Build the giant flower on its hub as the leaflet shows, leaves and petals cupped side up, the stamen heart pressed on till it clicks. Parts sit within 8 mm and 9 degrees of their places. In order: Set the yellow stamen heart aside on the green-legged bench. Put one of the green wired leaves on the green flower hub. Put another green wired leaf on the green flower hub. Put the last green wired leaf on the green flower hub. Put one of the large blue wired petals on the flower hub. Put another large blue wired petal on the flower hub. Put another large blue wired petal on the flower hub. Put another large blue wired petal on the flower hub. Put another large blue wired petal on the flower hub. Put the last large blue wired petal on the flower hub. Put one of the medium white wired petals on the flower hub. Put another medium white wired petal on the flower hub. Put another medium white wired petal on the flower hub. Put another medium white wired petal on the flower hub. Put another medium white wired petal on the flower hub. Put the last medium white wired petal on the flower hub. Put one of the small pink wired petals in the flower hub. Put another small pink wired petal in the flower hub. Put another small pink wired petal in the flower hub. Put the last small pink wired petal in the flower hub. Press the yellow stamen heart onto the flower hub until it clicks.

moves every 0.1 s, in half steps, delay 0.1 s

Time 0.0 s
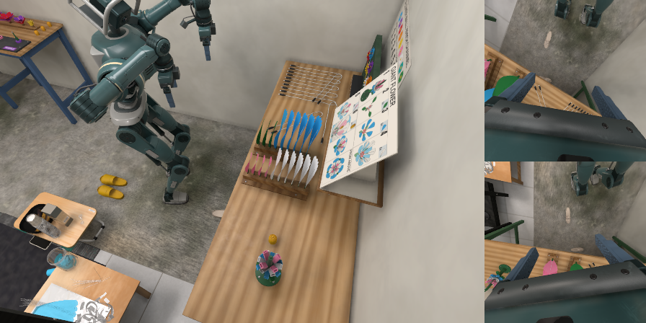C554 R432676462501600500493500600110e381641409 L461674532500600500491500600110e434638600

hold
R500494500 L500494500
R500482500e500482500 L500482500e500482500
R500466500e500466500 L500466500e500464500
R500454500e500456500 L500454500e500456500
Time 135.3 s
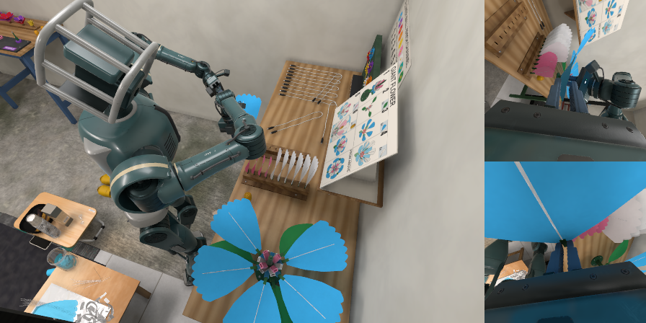C554 R498720432521594475592472473009e506649377 L486701473557529423490410458017e385656524

L488494516
L482490524
R501500498 L477488530
R503506490497500500500 L478486526503506500500
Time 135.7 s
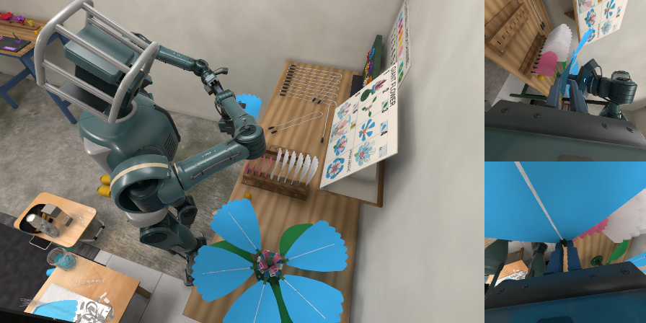C554 R498720432521594475592472473009e506649377 L483699477557529424490410458017e380655523

R504510478494500501500 L481482518507512498500
R510514465493500502500 L487478507515524494500
R513516454494500505500 L491474495522536491500
R513514454495500504500 L496476482527544491500
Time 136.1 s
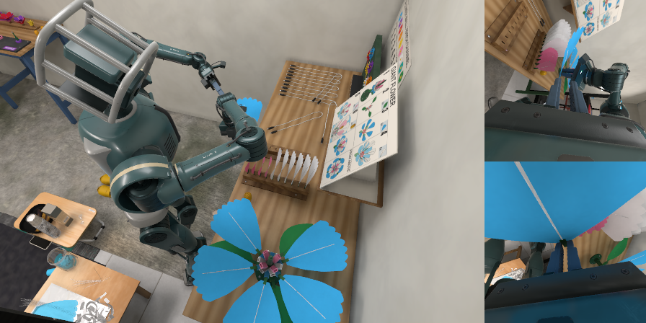C554 R499722426520594471592472474009e509650372 L479695481548534419481414453017e381655523

R513510457496500505500 L501480476530550490500
R517508452495500506500 L502486474535552491500
R522508441497500508500 L504492475537550491500
R531510420497502510500e511500463 L507500475539548492500e573484503
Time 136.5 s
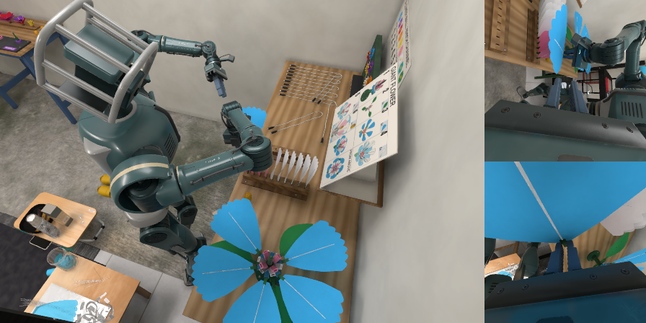C554 R502724416516593468594475475009e512650363 L479691475519552417455429446017e395654525

R541514400496504515500e522500403 L510506475540548493500
R548514388499506517500 L513508477542548495500
R552516383499506517500 L514510478542546497500
R551514385501506516500 L515512481542544497500
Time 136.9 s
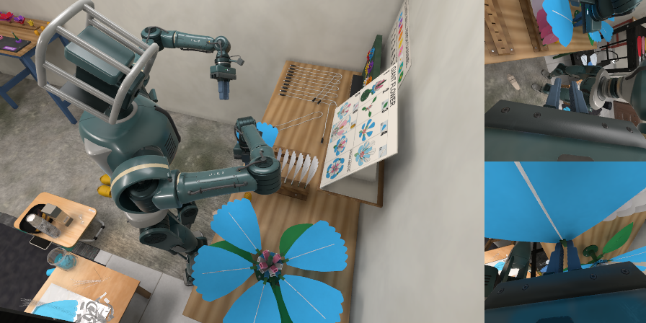C554 R512727393505594467595485472009e516651339 L481692470494575435432449448017e413650524

R546514384503508512500 L515514487542544497500
R546514381503508510500 L516514489542544497500
R543516379501506508500 L516512489545544497500
R540524379497504508500e471502417 L513510493542540497500
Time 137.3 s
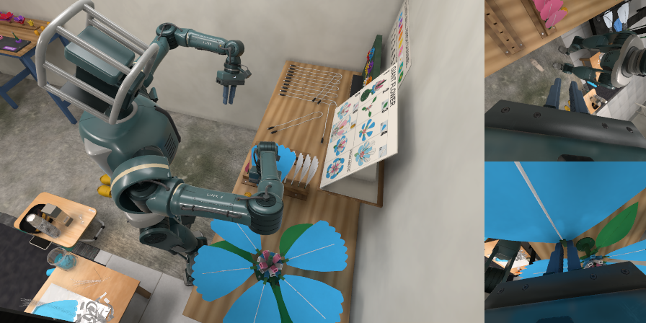C554 R522731367494595469594495467009e511652313 L484695467479592468415466460017e430644518

R537532382492502507500 L514508495537536498500
R528536398491500505500 L511510499530530500500
R519536416491498505500 L508508499524524501500
R508526443 L507504500518518499500
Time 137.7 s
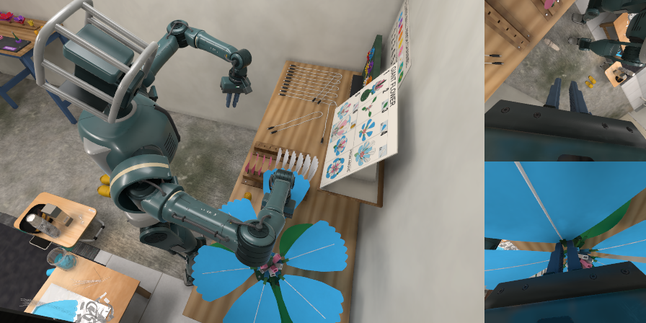C554 R529738342488592464594499466009e506654301 L487697466475597499406476476017e441640512

R500516467497500500500 L503502500511510499500
R497508485 L501500498504504501500
hold
hold
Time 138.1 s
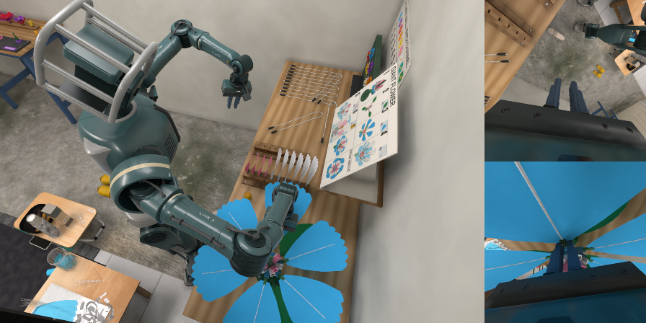C554 R529741335488592462594499466009e504655299 L488698466476597508404477481017e443639510

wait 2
R500500500
R500500497500498503500
R499500494
R499502492
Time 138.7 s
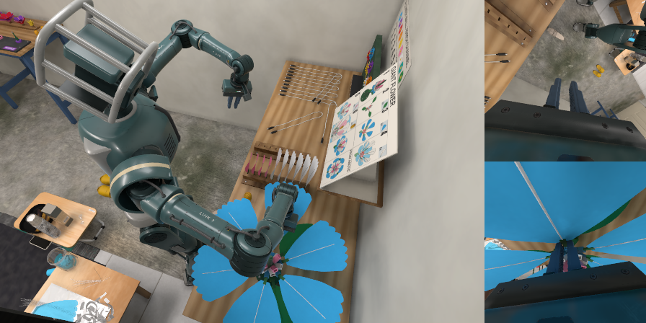C554 R529741335487591462594500467009e504655299 L488698466475597508404477481017e443639510

R497504490
R496504492
R496504492
R496504492
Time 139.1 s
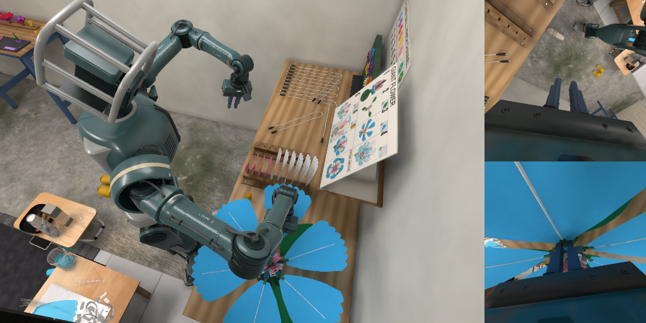C554 R528742333487591462594500467009e503655298 L488698466475597508404477481017e443639510

R499504492
R499504492
R497504490
R496504492
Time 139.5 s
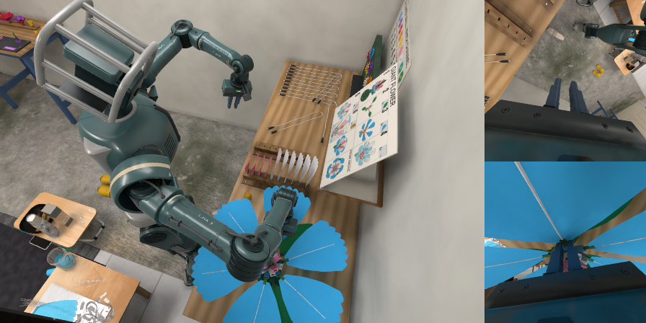C554 R528743331487591462594500467009e503655296 L488698466475597508404477481017e443639510

R496504492
R496504492
R498504493
R499504492
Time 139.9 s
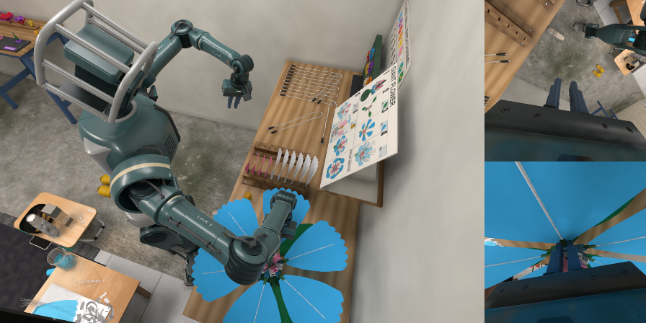C554 R527744329487591462594500467009e502656295 L488698466475597508404477481017e443639510

R497504490
R497504490
R496504492
R496504492
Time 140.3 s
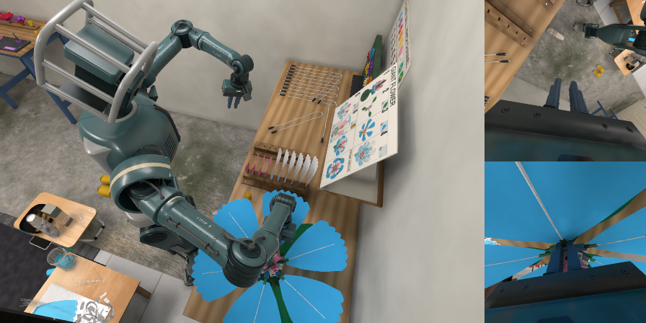C554 R526745328487591462594500467009e501656294 L488698466475597508404477481017e443639510

R498502493
hold
hold
R498500499500500500510
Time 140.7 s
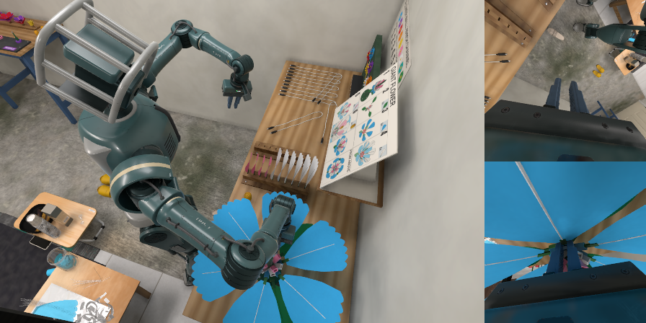C554 R526745327487592462594500467009e500656293 L488698466475597508404477481017e443639510

R498500499500500500507
hold
hold
R500496500
R502486501
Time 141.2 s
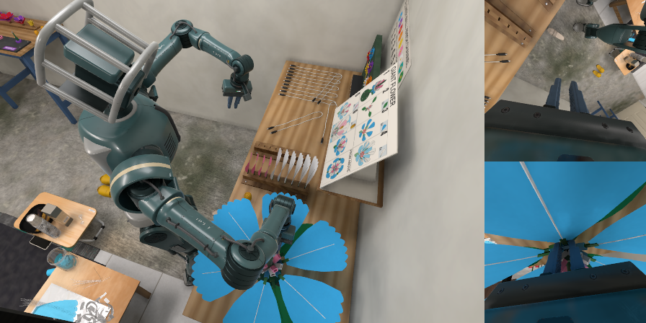C554 R526745327487592462594500467016e500656293 L488698466475597508404477481017e443639510

R502474507
R503464510
R506458525503500500500
R511460549507500498500e514480518 Le500500500
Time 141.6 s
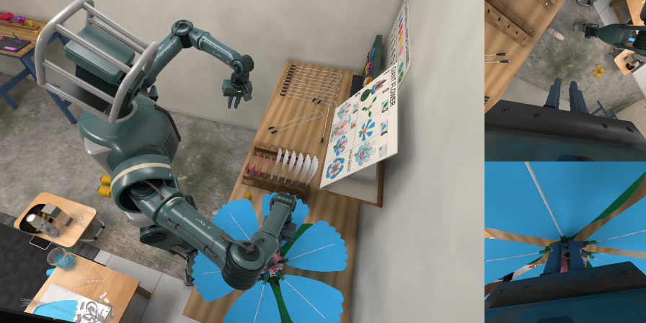C554 R526740328487592463594500467016e500654293 L488698466475597508404477481017e443639510

R514466577512500497500
R519468600518502496500
R519468616524502495500
R517468622528500496500
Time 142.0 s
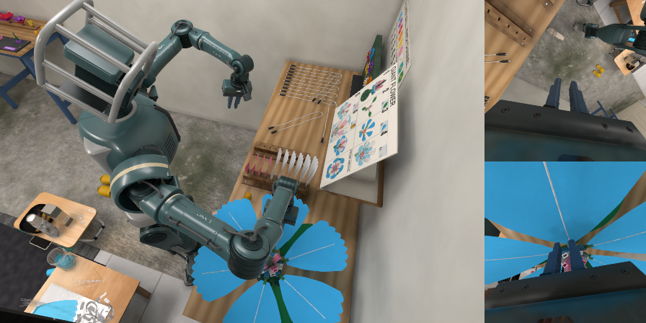C554 R530732347490596474594501466016e506651301 L488698466475597508404477481017e443639510

R517466622531500496500
R516462623532502497500e520490543
R515458622532502497500
R513456624535502497500
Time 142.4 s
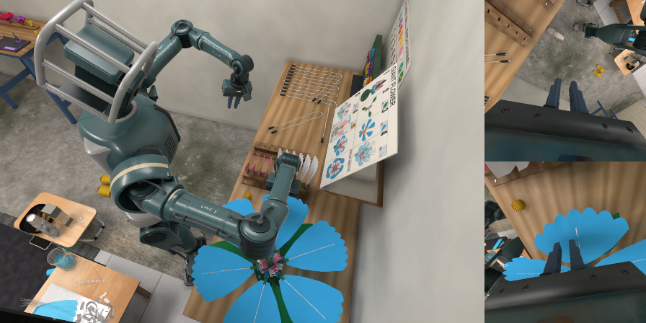C554 R534724374492600497594506466016e510650311 L488698466475597508404477481017e443639510

R512460623538502499500
R514466619539502502500
R516476608536502502500
R513490588532502502500
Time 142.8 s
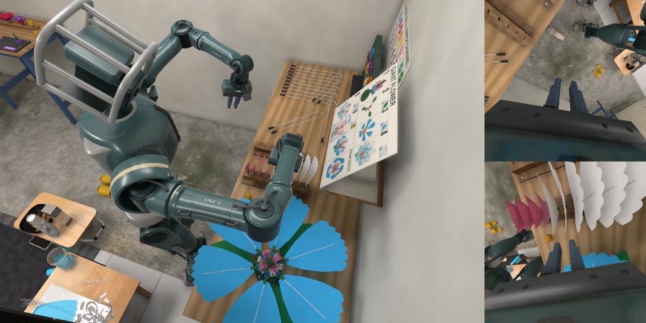C554 R537716401493597524593515468016e513652321 L488698466475597508404477481017e443639510

R509504560522502501500
R506512535512502501500
R502512517
hold
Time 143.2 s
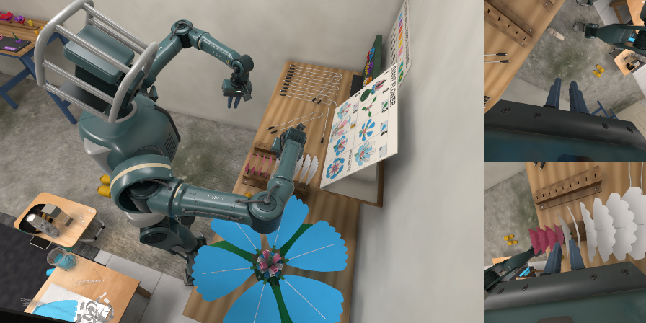C554 R539716413492592537593521469016e514656325 L488698466475597508404477481017e443639510

hold
R500500500
hold
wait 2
R501508506501498498500
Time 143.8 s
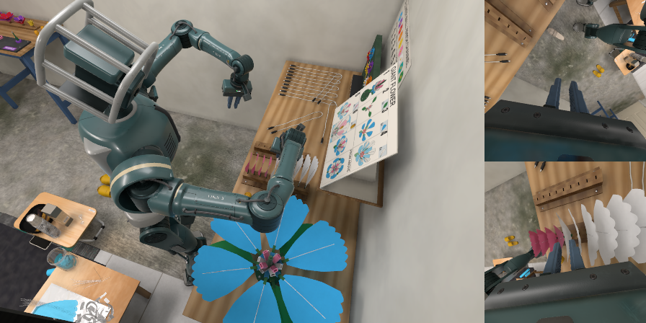C554 R539717413492592537593520469016e514656325 L488698466475597508404477481017e443639510

R500518513e501504511
R499528514e502504514
R497530513
R497528510
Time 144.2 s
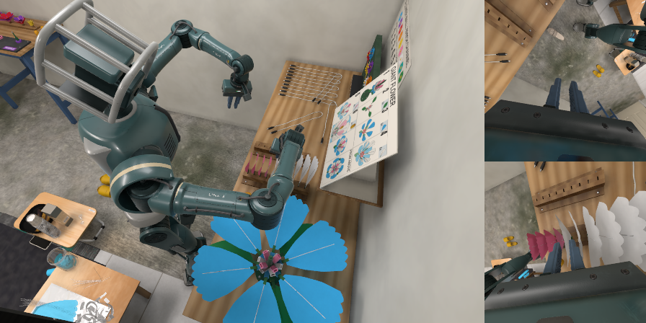C554 R539722416493592538593520470016e515658328 L488698466475597508404477481017e443639510

R498522509500500500484 L500500500
R499512504
hold
hold
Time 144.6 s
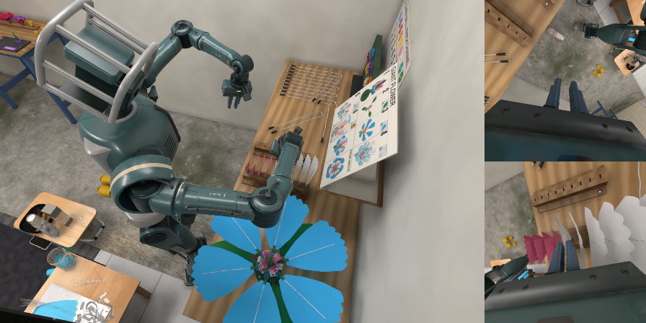C554 R539725418492592538593520470002e515659329 L488698466476597508404477481017e443639510

R500498500
R498490499
R497478500500500497500
R496468502
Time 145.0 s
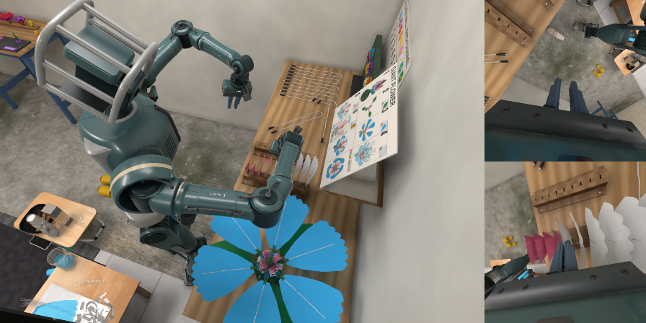C554 R538723418493592538593519470002e515658329 L488698466475597508404477481017e443639510

R494466501500502497500
R497464498
R501464488502502501500
R506458466504506508500
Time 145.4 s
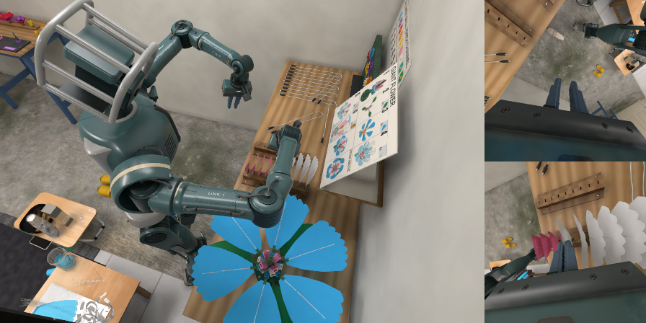C554 R538715417495592538593518469002e515654327 L488698466475597508404477481017e443639510

R508452443508510519500
R511446417514514528500
R511444397516518532500
R508448385516520535500
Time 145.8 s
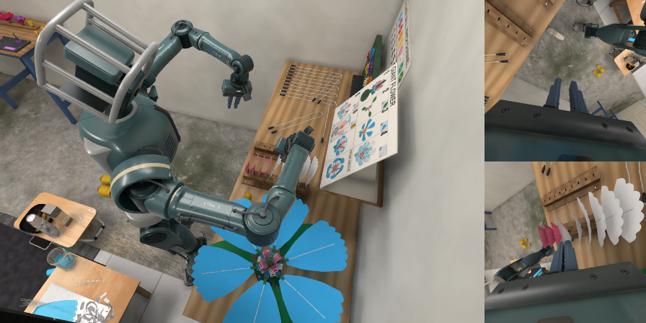C554 R540703399483586548584538462002e510653310 L488698466475597508404477481017e443639510

R501456380518518536500
R495464378519518535500
R489472376517518533500e443504421
R484480377517516531500e438502427
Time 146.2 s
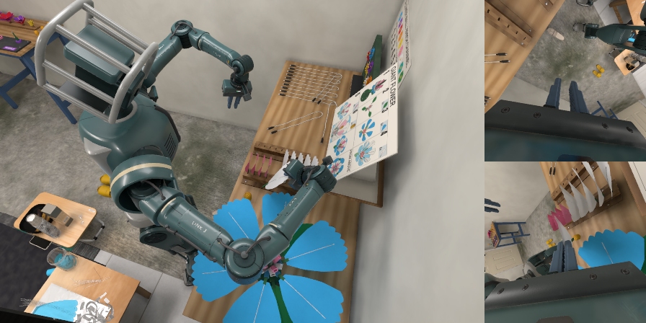C554 R539695372470572563565563458002e498655290 L488698466475597508404477481017e443639510

R481486374514514528500e436500433
R481492374512516524500e438498442
R482494375511516521500
R481498374511516519500
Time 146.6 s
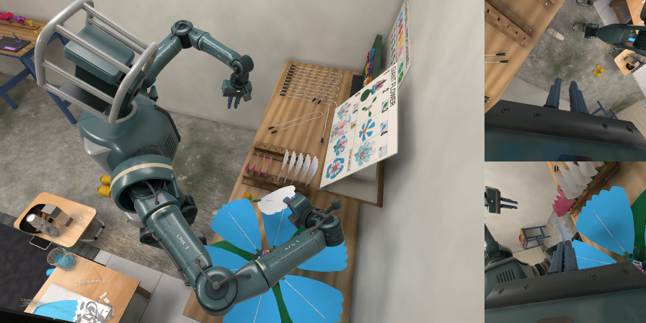C554 R534692344467558574547578459002e483655276 L488698466475597508404477481017e443639510

R482500373509518515500
R485502372506520512500
R486504373503520510500
R492510373502524507500
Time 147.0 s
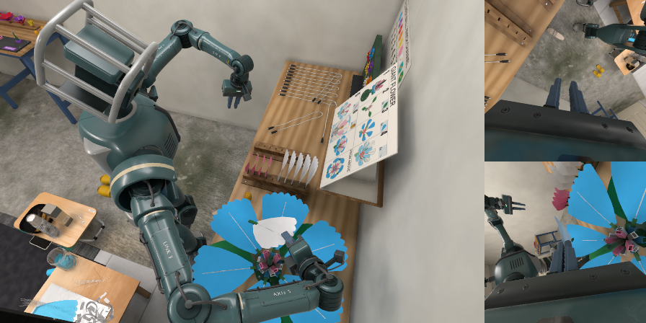C554 R530693315473551582533584458002e471654269 L488698466476597508404477481017e443639510

R496516374502526504500
R501522374502528501500
R505528375501532498500
R510538382501536496500
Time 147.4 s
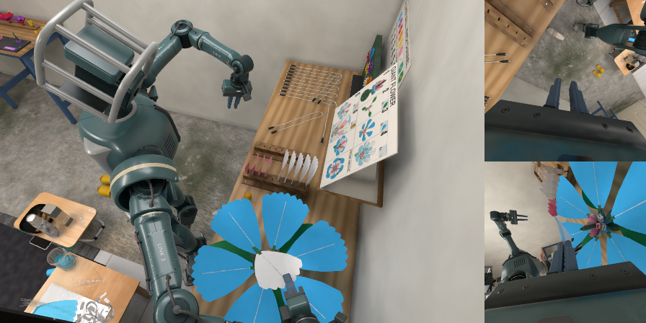C554 R529697287492549587522586453002e467653267 L488698466476597508404477481017e443639510

R514546393499538494500
R515548421496532495500
R513544450496524495500
R509536479500514497500
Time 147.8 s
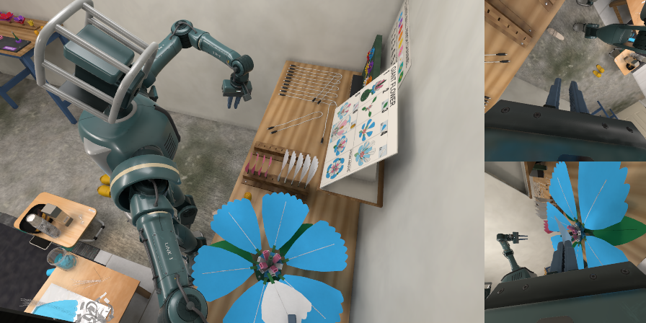C554 R532706269515550585514584448002e470656269 L488698466476597508404477481017e443639510

R502526497500508500500
R501514506
hold
hold
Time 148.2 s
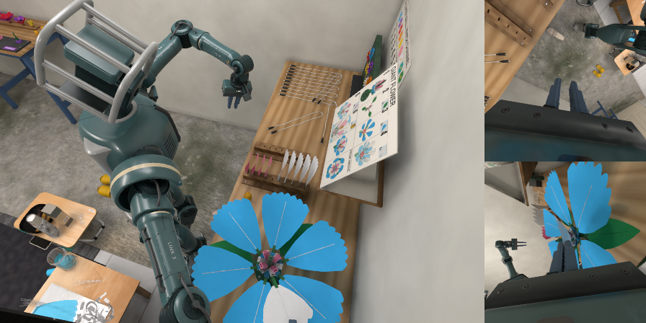C554 R532710268518550585512584448002e470657269 L488698466475597508404477481017e443639510

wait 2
R502500501500500497500
R505500504501498496500
R504502505501498496500
R501506508
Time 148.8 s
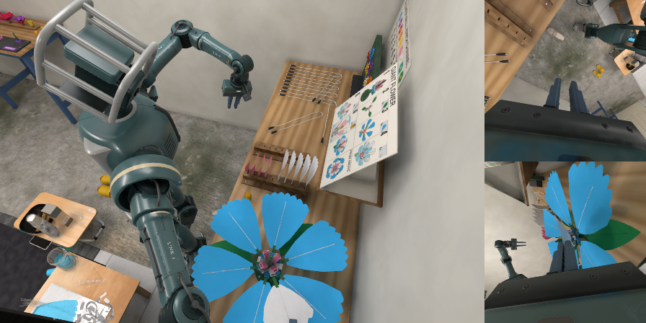C554 R533710269518549585515584448002e470657269 L488698466475597508404477481017e443639510

R500508507
R498508509
R498508509
R497506508
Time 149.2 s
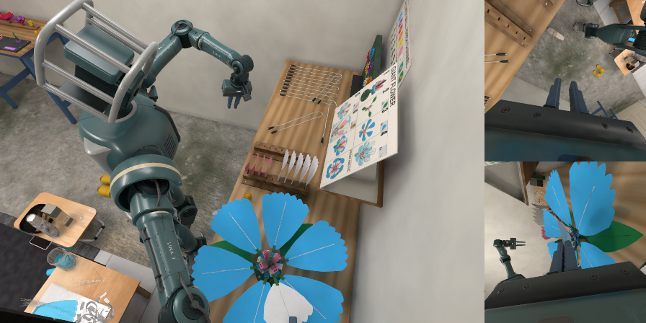C554 R533711271518549585515584448002e469657269 L488698466475597508404477481017e443639510

R498506506
R500508507
R498508509
R498508509
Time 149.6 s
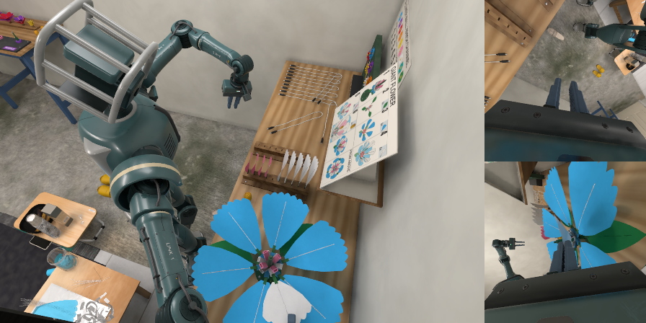C554 R532713272518549585515584448002e468656268 L488698466475597508404477481017e443639510

R500508507
R501508506
R500510507503500500500
R498510506
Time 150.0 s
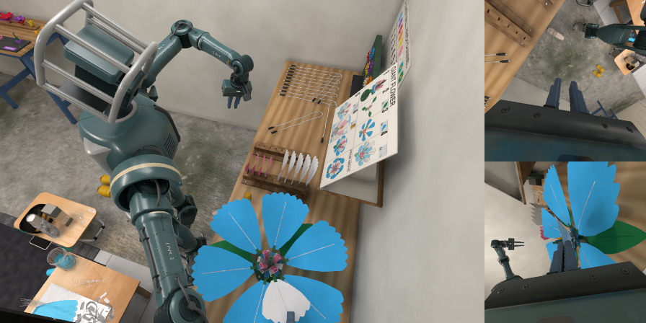C554 R532715274518549585515584448002e468656268 L488698466475597508404477481017e443639510

R498508506502500501500
R500508507
R500508507
hold
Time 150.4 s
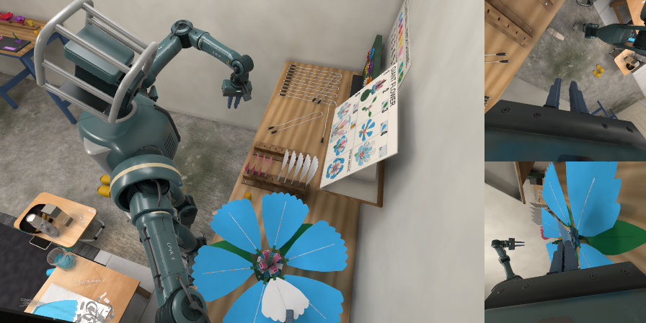C554 R532717275518548586515585449002e469657268 L488698466475597508404477481017e443639510

hold
R500500500500500500515
hold
hold
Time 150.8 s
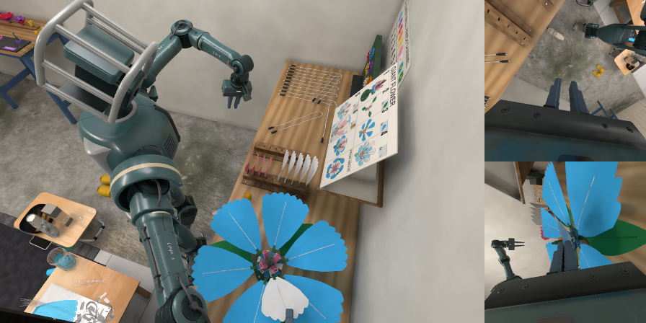C554 R532717276518548586515585449009e469657268 L488698466475597508404477481017e443639510

hold
hold
R499496492
R496490482
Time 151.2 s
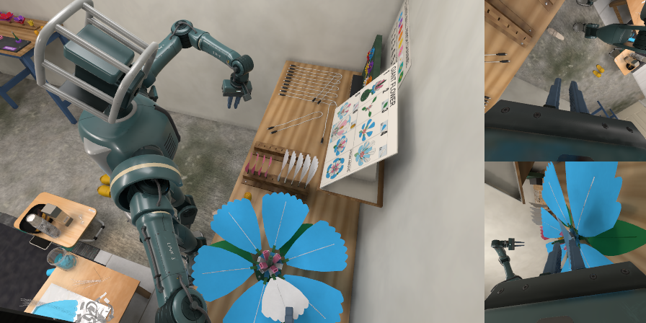C554 R532717275518548586515585449017e469657268 L488698466475597508404477481017e443639510

R494484472
R493480467
R495478474500498500500
R497478488498496499500
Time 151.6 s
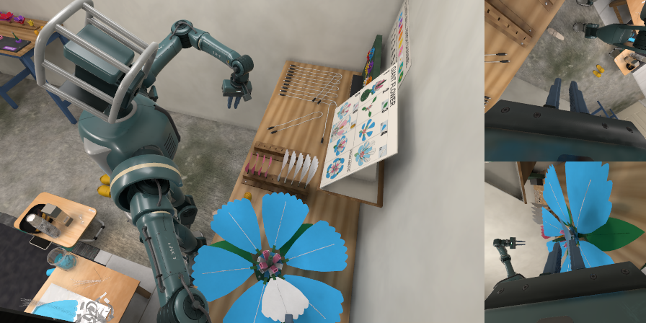C554 R530713269518548586515585449017e470658269 L488698466475597508404477481017e443639510

R501472511494492498500
R504466534491488498500
R508462562487482497500
R513464588482476497500
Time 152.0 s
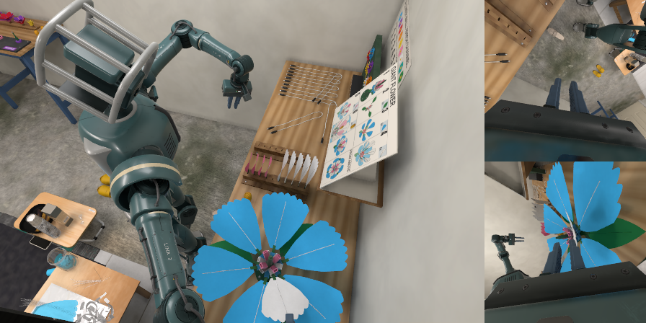C554 R531707273512552584519582446017e465653267 L488698466475597508404477481017e443639510

R517474606481472495500
R518486615481472495500
R517500619481472495500
R519508620481472495500
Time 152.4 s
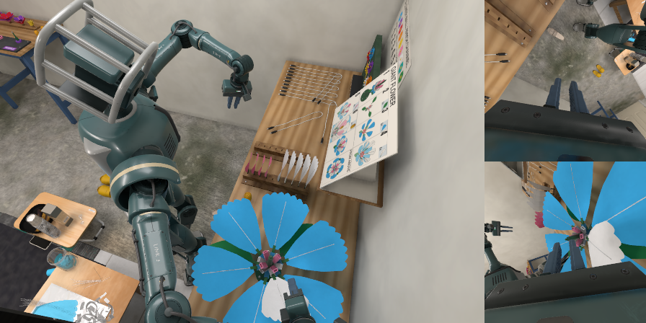C554 R535702297497564577533573440017e465652267 L488698466475597508404477481017e443639510

R517514622482474494500
R514516619483474492500
R511516620482476491500e556510528 Le501500498
R511514620483478489500e562506535
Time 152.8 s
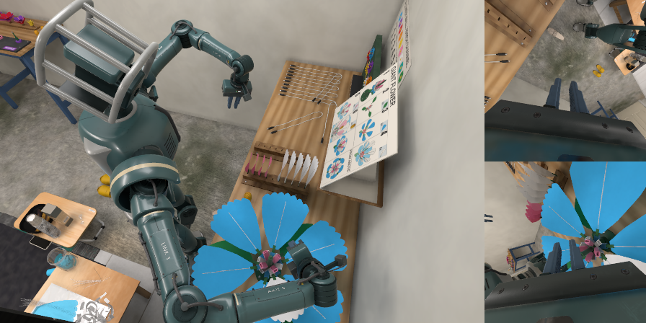C554 R539705324486575565549562439017e476655272 L488698466475597508404477481017e443639510

R511512620484478488500e562506540
R507514619485480486500e563508546
R505510622485482483500e562504550
R502510622486482482500 Le497492500
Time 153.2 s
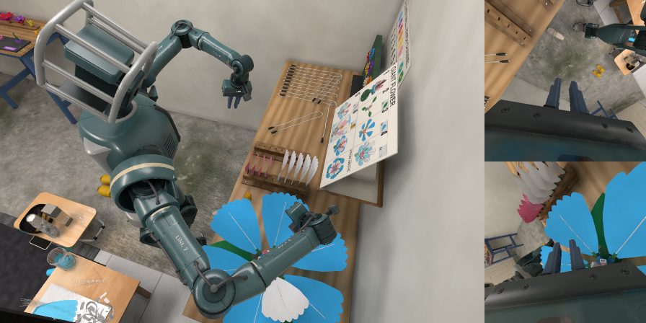C554 R541708351484584552564549441017e490657282 L488698466475597508404477481017e443639510

R502510622489484481500
R500512621489486481500
R499516620490488480500
R499518620491488478500
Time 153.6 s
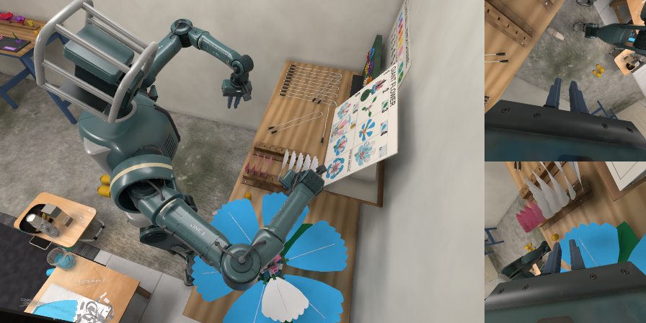C554 R542711379491591541577533445017e504657298 L488698466475597508404477481017e443638510

R498524604493490482500
R497530583495494486500
R499530554497496490500
R499524527
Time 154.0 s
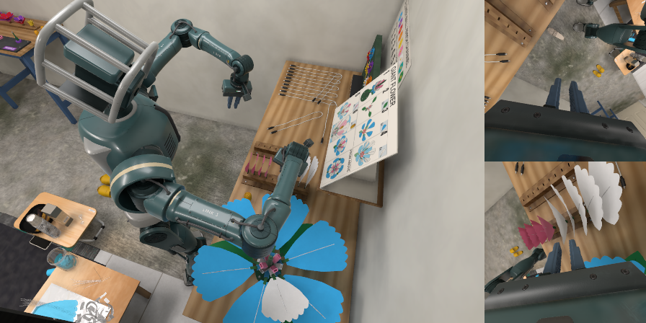C554 R541717400499593536584520449017e511659313 L488698466475597508404477481017e443638510

R500514510
hold
R500500500
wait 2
R502510504
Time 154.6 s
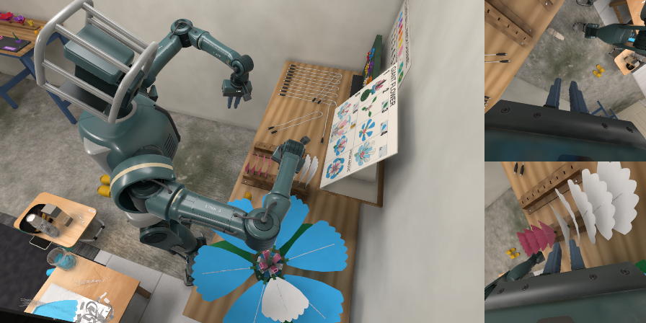C554 R541719402500593536584519450017e511660315 L488698466475597508404477481017e443638510

R501520508500500497500
R501528511
R499528512500500500500
R499526512
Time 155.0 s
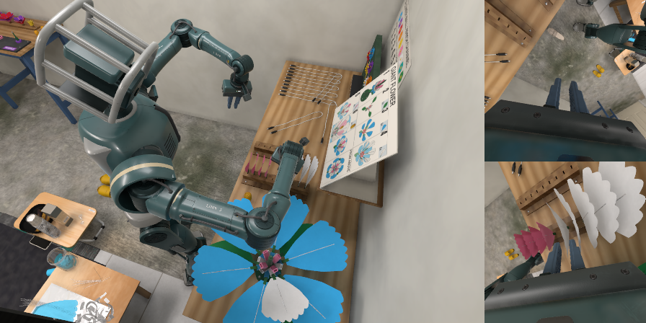C554 R542724404501593536584518449017e512662317 L488698466475597508404477481017e443638510

R501522508500500500483
R499512504
R499504502
R500500500
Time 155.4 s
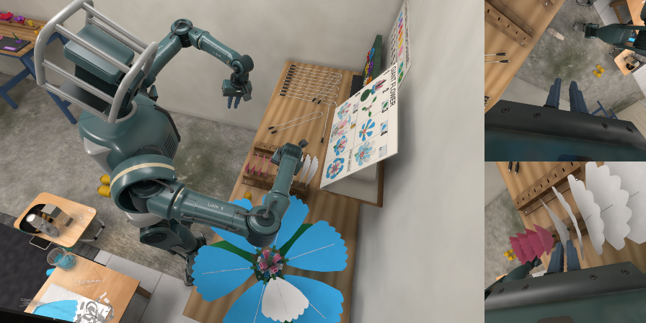C554 R541727406501593536584519450002e512664318 L488698466475597508404477481017e443638510

R501498498
R500490500
R497478500500500497500
R496468502499500494500
